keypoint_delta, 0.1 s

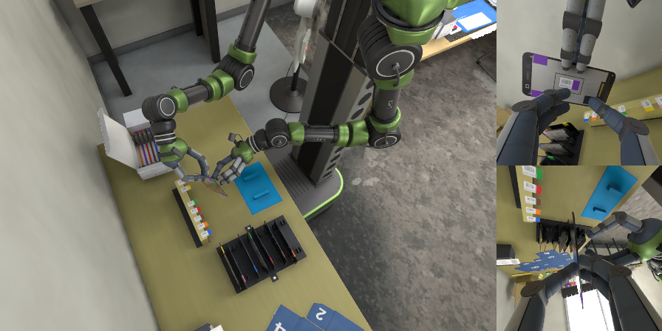R -140 905 434, 67 67 -33, 56 -15 82, 0, tips 0 -8 144, 12 6 146, -12 5 146. L -94 951 450, -67 9 -74, -53 63 56, 26, tips 0 22 146, 12 -21 147, -12 -21 147. Base. Camera 1963, 0 89 46, 100 0 0

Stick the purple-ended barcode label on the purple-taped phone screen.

R497500497501500500501500500t500517491i500485492m500483491 L501500501499503503503498498t500500500i500500500m500500500 B500500500
